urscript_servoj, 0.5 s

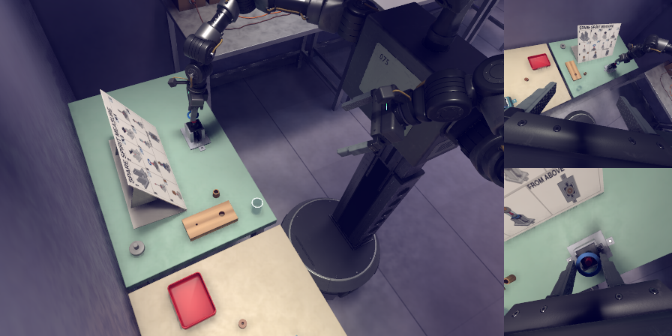R joints 90 54 -116 87 -56 -7 -43, 556 -469 140, 18 -5 -98, -25 -97 0, 44. L joints 126 39 -65 142 -75 15 -4, 390 106 577, 46 -50 -73, -61 -78 16, 110. Torso joints 913. Base. Camera 843 455 1162, -30 -48 -82, -89 46 6
servoj([1.5677, 0.9388, -2.0289, 1.5148, -0.9825, -0.1205, -0.7474]) # right
rq_move(153) # right
servoj([2.2008, 0.6761, -1.1290, 2.4807, -1.3009, 0.2619, -0.0710]) # left
rq_move(0) # left
set_torso([0.913])
set_base([0.000, 0.000, 0.0000])

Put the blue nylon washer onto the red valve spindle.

servoj([1.5316, 0.9293, -2.0305, 1.4961, -0.9496, -0.1303, -0.7557]) # right
rq_move(166) # right
servoj([2.2009, 0.6748, -1.1293, 2.4800, -1.3011, 0.2614, -0.0706]) # left
set_base([0.000, 0.000, -0.0002])
